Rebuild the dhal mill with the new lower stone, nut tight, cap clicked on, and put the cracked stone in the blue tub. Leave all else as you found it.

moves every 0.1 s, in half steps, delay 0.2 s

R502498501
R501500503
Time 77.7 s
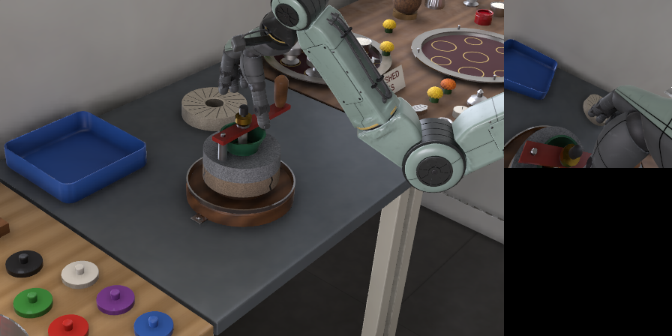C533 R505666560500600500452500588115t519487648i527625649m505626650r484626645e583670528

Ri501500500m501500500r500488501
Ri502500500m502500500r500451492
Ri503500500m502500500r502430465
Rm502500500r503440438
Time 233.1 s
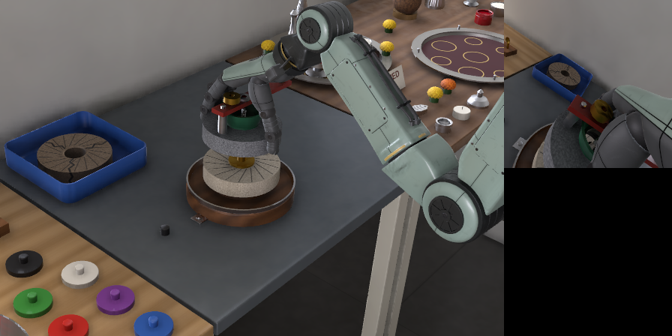C533 R503676552492600496424497565115t520483645i528633645m506633646r484629645e586662484

hold
hold
hold
R504488497
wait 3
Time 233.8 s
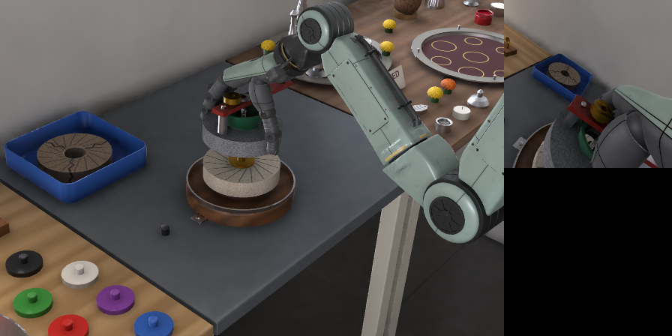C533 R504676552492600496424497565115t521482645i528633645m506633646r484629645e586663484

R502494501504500497500
R504498502505500498500
R504500500505500498500
R504500500506500496500
R502498501
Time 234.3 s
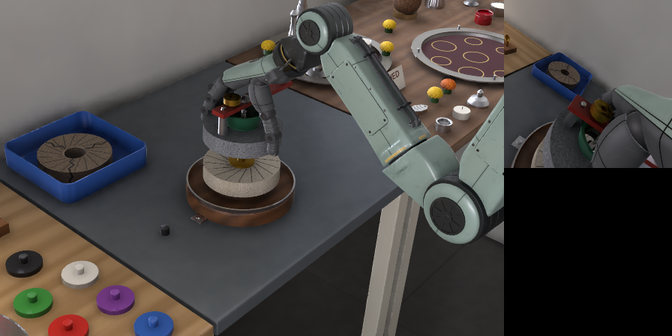C533 R504677553493600498424497565115t521482645i528633645m506633646r484629645e586663483

R501498498
R501498498
R503498499
R503496499i498460507r502487503
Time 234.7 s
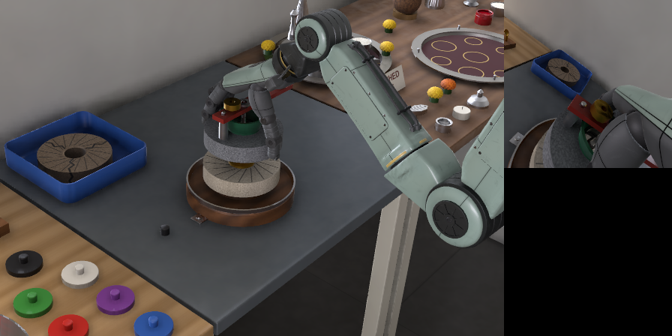C533 R504679553495600499424496565115t521482645i528633645m506633647r484628645e587663482

R503496499
R501494498
hold
hold
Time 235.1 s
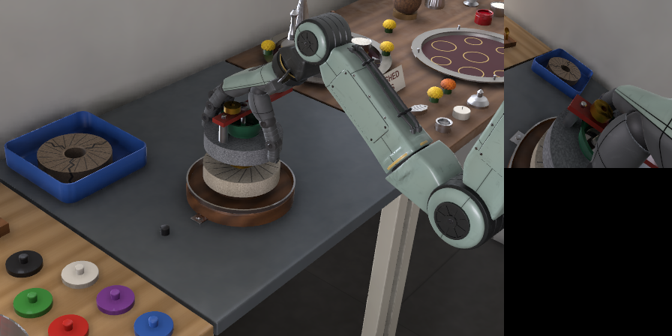C533 R504681553495600500424496565115t521482645i528633645m506633647r484628645e587663482

hold
R504500497
R504508497
R501514498
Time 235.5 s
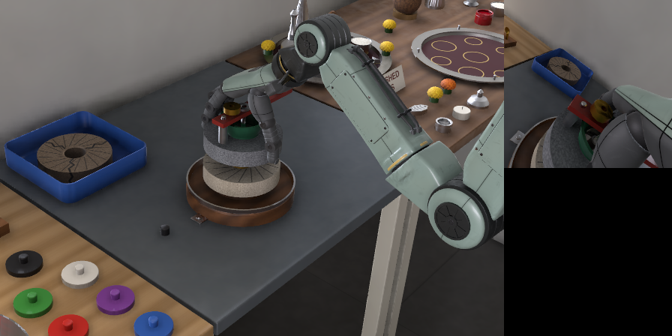C533 R504681553495600500424496565115t521482645i528633645m506633647r484628645e587663482

R500510500
R501508498
R503506499
R503504499
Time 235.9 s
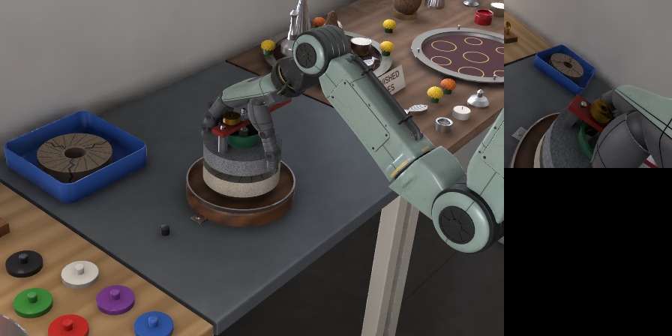C533 R504687553495600499424496565115t522482645i528633645m506633647r484628645e589664480

R503502499
R501500498
R501500498t493531503i498459507m502481502
hold
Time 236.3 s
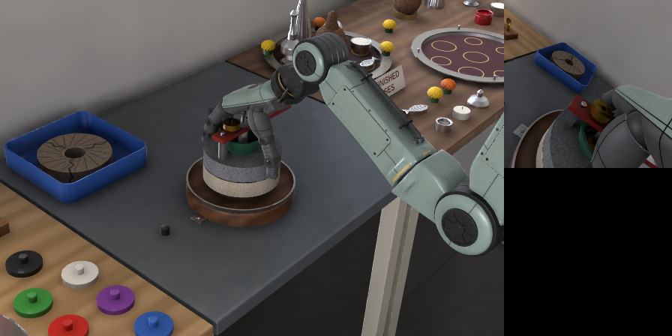C533 R504689553495600500424496565115t522482645i528633645m506633647r484628645e589664480

hold
R501490498
hold
hold
hold
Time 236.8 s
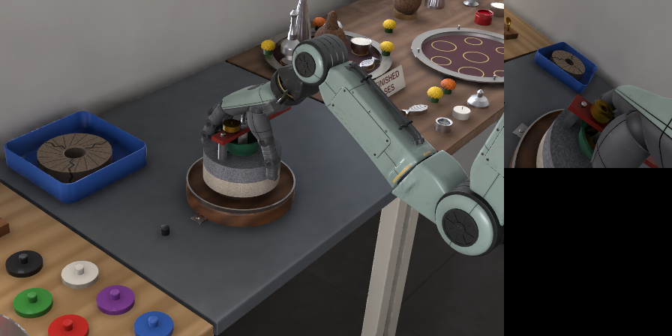C533 R504689553495600500424496565115t521482645i528633645m506633646r484628645e589664480

R503498499500500500500t496520504i498476507m501488502r501492502
Rt499503501i500496502m500498501r500499500
Rt500500499i499500500m500501500r500501500
Rt500500499i500499500m500500499
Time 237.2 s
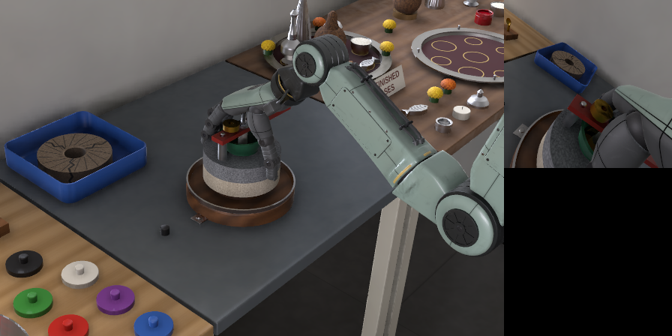C533 R504689553494600499424496565115t521481645i529635644m506634647r484629645e589664480

Rt500500499i500499500m500500499r500501499
Rt499499500i500499500m500501499
R501500498t499496498i500502498m500504497r500504497
Rt501491494i499506494m500507493r500510493
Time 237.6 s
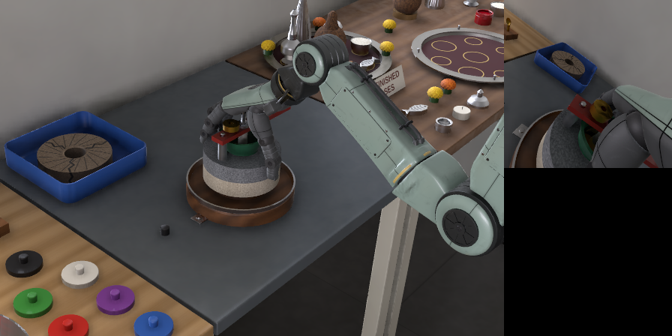C533 R504689553494600500424496565115t522480643i529636643m506635645r484631644e589664480

Rt499488492i498510490m499509492r500510492
Rt500492495i499507494m499506495r500509493
Rt497496498i499503499r500506495
Rt498498499i500499502
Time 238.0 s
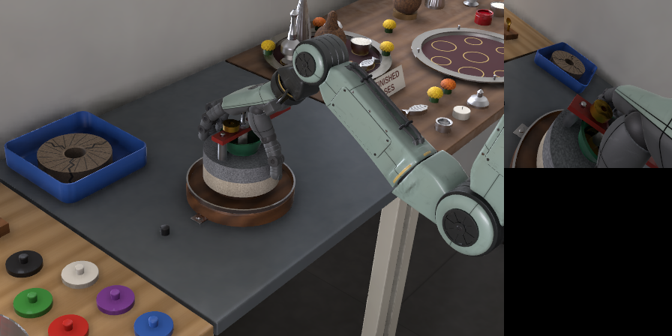C533 R504689553495600500424496565115t522469637i527645635m505644638r484642635e589664480

R500494500
R501478498
R501458498m500499500
R500436500
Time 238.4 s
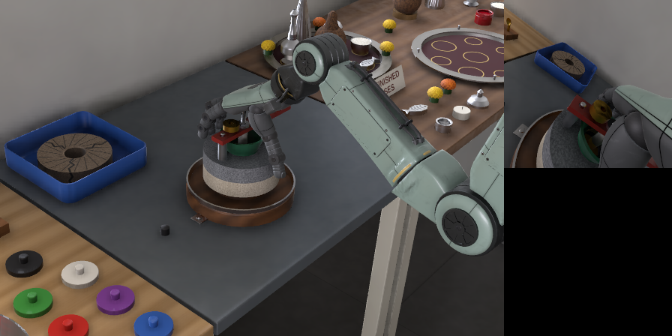C533 R504686553495600499424496565115t520468637i527643637m505644638r484645633e589664480

R500428500
R500440500
R500460500
R499480502
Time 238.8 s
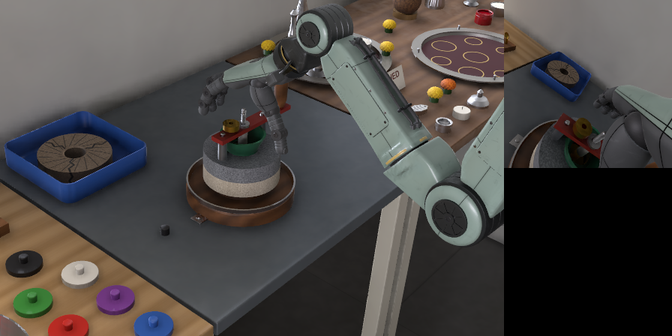C533 R504674552494600500424496565115t520469637i527643637m505644638r484645633e585662484

hold
R500500500
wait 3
R500502500
R499502502
hold
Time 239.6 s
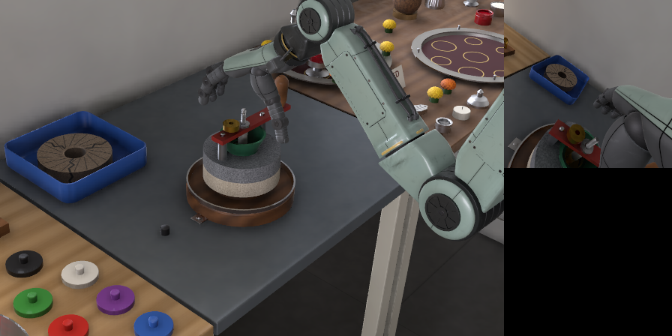C533 R504671553495600500424496565115t520469637i527643637m505644638r484645633e584662485

hold
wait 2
Rt500503503i501496504m500498502r500494502
Rt501508506i502490508m501493506r499464506
Rt501514509i503486510m502487510r501417484
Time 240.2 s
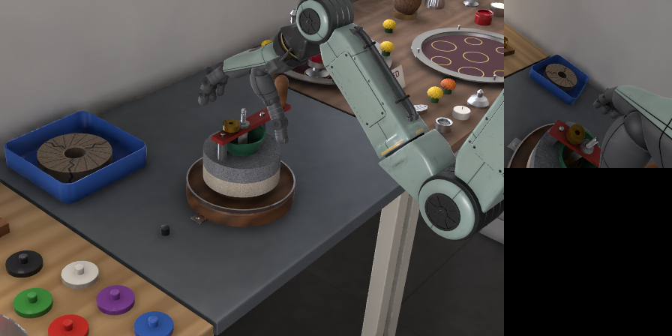C533 R504671553495600500424496565115t520469637i527643638m505643638r484643634e584662485

Rt502515508i502484509m503485510r502417456
Rt502511505i501490505m502489506r502446445
Rt499506502r502483465
Rm500498501
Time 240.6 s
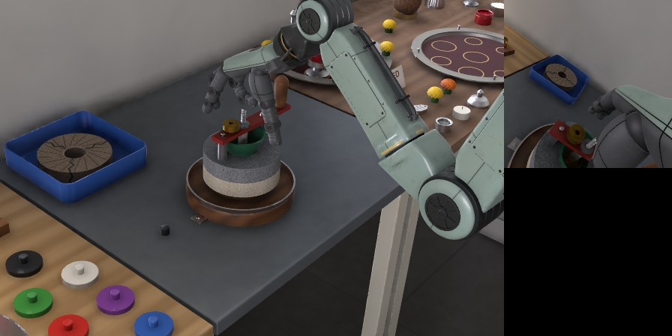C533 R504671553495600500424496565115t522484647i530626649m508628649r485552597e584662485

Rr501499493
R498498499500498500500t499508501i500497501m500496500
R493494501500492500500t499511501i500494501m500493500
R488488501501484498500t499513501i500491501m500490500
